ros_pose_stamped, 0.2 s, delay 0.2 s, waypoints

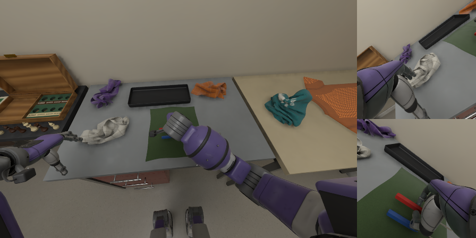R 436 -2 839, 0 0 -100, 100 2 0, 4, tips 18 33 106, 18 60 108, 6 44 65, -10 42 58. L 315 359 925, 0 0 -100, -100 0 0, 96, tips 15 12 123, 21 -106 124, 4 -106 125, -13 -107 122. Base. Head -5 55. Camera 143 -6 1341, 57 -5 -82, -9 -100 0
right_pose: {position: {x: 0.4358, y: -0.0023, z: 0.8390}, orientation: {x: -0.700, y: -0.714, z: 0.000, w: 0.001}}
right_gripper: {position: 0.0042}
right_thumb: {thumb_x: 0.0177, thumb_y: 0.0326, thumb_z: 0.1064}
right_index: {index_x: 0.0181, index_y: 0.0598, index_z: 0.1076}
right_middle: {middle_x: 0.0063, middle_y: 0.0438, middle_z: 0.0647}
right_ring: {ring_x: -0.0097, ring_y: 0.0416, ring_z: 0.0580}
left_pose: {position: {x: 0.3149, y: 0.3589, z: 0.9249}, orientation: {x: -0.707, y: 0.707, z: -0.001, w: 0.000}}
left_gripper: {position: 0.0960}
left_thumb: {thumb_x: 0.0150, thumb_y: 0.0120, thumb_z: 0.1231}
left_index: {index_x: 0.0211, index_y: -0.1057, index_z: 0.1242}
left_middle: {middle_x: 0.0040, middle_y: -0.1062, middle_z: 0.1253}
left_ring: {ring_x: -0.0126, ring_y: -0.1069, ring_z: 0.1215}
base: {forward: 0.0000, left: 0.0000, turn_left: 0.000}
head: {pan: -0.086, tilt: 0.958}

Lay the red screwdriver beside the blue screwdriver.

right_pose: {position: {x: 0.4358, y: -0.0023, z: 0.8210}, orientation: {x: -0.700, y: -0.715, z: 0.000, w: 0.001}}
right_gripper: {position: 0.0000}
right_thumb: {thumb_x: 0.0182, thumb_y: 0.0348, thumb_z: 0.1053}
right_index: {index_x: 0.0193, index_y: 0.0562, index_z: 0.1065}
right_middle: {middle_x: 0.0063, middle_y: 0.0438, middle_z: 0.0646}
right_ring: {ring_x: -0.0097, ring_y: 0.0407, ring_z: 0.0585}
left_pose: {position: {x: 0.3150, y: 0.3590, z: 0.9246}, orientation: {x: -0.707, y: 0.707, z: 0.000, w: 0.000}}
base: {forward: 0.0003, left: 0.0000, turn_left: 0.000}
